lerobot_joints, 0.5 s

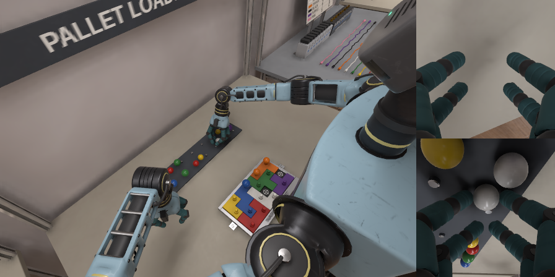R joints 54 26 -65 59 -96 75 9, 537 -121 892, -10 41 -91, -97 -24 0, 24, tips 19 -20 131, 19 21 131, -19 11 131, -19 -10 131. L joints 83 73 -97 127 -100 81 -71, 375 263 1009, 0 0 -100, -58 -81 0, 40, tips 18 28 131, 19 -28 131, -19 -28 131, -19 28 131. Torso joints 813. Base. Camera 92 326 1651, 49 -43 -76, -73 -68 -8
{"right_j1.pos": 54.0, "right_j2.pos": 26.1, "right_j3.pos": -64.9, "right_j4.pos": 59.4, "right_j5.pos": -96.2, "right_j6.pos": 74.6, "right_j7.pos": 9.2, "right_grip.pos": 22, "right_thumb_x.pos": 18.8, "right_thumb_y.pos": -19.7, "right_thumb_z.pos": 130.9, "right_index_x.pos": 18.6, "right_index_y.pos": 21.0, "right_index_z.pos": 130.8, "right_middle_x.pos": -18.6, "right_middle_y.pos": 10.9, "right_middle_z.pos": 130.9, "right_ring_x.pos": -18.6, "right_ring_y.pos": -9.9, "right_ring_z.pos": 131.0, "left_j1.pos": 83.0, "left_j2.pos": 73.1, "left_j3.pos": -96.5, "left_j4.pos": 126.9, "left_j5.pos": -99.9, "left_j6.pos": 80.6, "left_j7.pos": -71.0, "left_grip.pos": 36, "left_thumb_x.pos": 18.3, "left_thumb_y.pos": 28.2, "left_thumb_z.pos": 131.2, "left_index_x.pos": 18.6, "left_index_y.pos": -27.7, "left_index_z.pos": 131.1, "left_middle_x.pos": -18.6, "left_middle_y.pos": -27.7, "left_middle_z.pos": 131.1, "left_ring_x.pos": -18.6, "left_ring_y.pos": 27.8, "left_ring_z.pos": 131.1, "t1.pos": 812.9, "forward.pos": 0.0, "left.pos": 0.0, "turn_left.pos": 0.0}

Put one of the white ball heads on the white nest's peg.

{"right_j1.pos": 54.0, "right_j2.pos": 26.1, "right_j3.pos": -64.9, "right_j4.pos": 59.4, "right_j5.pos": -96.2, "right_j6.pos": 74.6, "right_j7.pos": 9.2, "right_grip.pos": 6, "right_thumb_x.pos": 18.8, "right_thumb_y.pos": -14.8, "right_thumb_z.pos": 129.9, "right_index_x.pos": 18.6, "right_index_y.pos": 12.2, "right_index_z.pos": 129.7, "right_middle_x.pos": -18.6, "right_middle_y.pos": 1.5, "right_middle_z.pos": 128.4, "right_ring_x.pos": -18.6, "right_ring_y.pos": 0.5, "right_ring_z.pos": 128.5, "left_j1.pos": 83.0, "left_j2.pos": 73.1, "left_j3.pos": -96.5, "left_j4.pos": 126.9, "left_j5.pos": -99.9, "left_j6.pos": 80.6, "left_j7.pos": -71.0, "left_grip.pos": 36, "left_thumb_x.pos": 18.3, "left_thumb_y.pos": 28.4, "left_thumb_z.pos": 131.2, "left_index_x.pos": 18.6, "left_index_y.pos": -28.1, "left_index_z.pos": 131.1, "left_middle_x.pos": -18.6, "left_middle_y.pos": -28.0, "left_middle_z.pos": 131.2, "left_ring_x.pos": -18.6, "left_ring_y.pos": 28.4, "left_ring_z.pos": 131.2, "t1.pos": 812.9, "forward.pos": 0.2, "left.pos": 0.3, "turn_left.pos": 0.0}
